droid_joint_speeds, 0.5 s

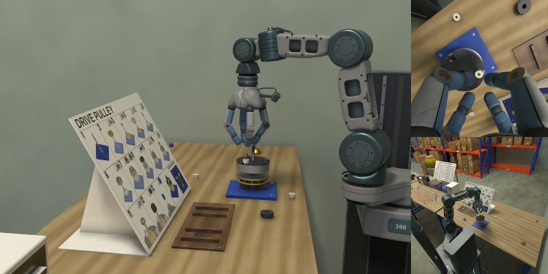R joints 47 62 4 95 2 81 -38, 60 -446 173, 0 0 -100, 31 -95 0, 29, tips 0 -24 158, 24 0 157, 0 24 158, -24 0 158. Torso joints 534. Base. Camera 1457 -275 473, -96 -20 -21, -21 98 1

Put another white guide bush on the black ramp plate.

[0.17, -0.16, 0.19, -0.32, 0.04, 0.12, -0.05, 0.81, 0.000, -0.002, 0.000, 0.002, 0.000, 0.000, 0.000, 0.002, 0.000, 0.000, 0.000, 0.000, 0.000, 0.000, 0.000, 0.000]
